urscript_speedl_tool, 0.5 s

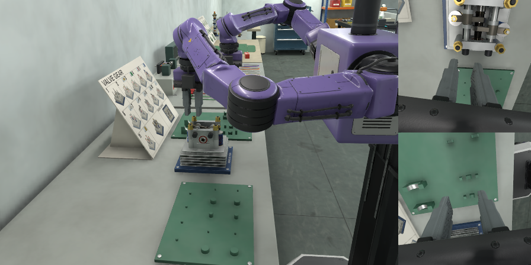R 102 323 1216, 0 100 0, 99 0 -14, 40. L -26 315 905, 0 100 0, 96 0 -26, 22. Base. Camera 496, -1 39 92, 100 3 0

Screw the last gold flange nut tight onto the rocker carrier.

speedl(in_tool([0.000, 0.000, 0.000, 0.00, 0.00, 0.00]), a=5) # right
rq_move(147) # right
speedl(in_tool([-0.163, 0.157, -0.024, 0.01, 0.00, 0.00]), a=5) # left
rq_move(91) # left
set_base([0.000, 0.000, 0.000])
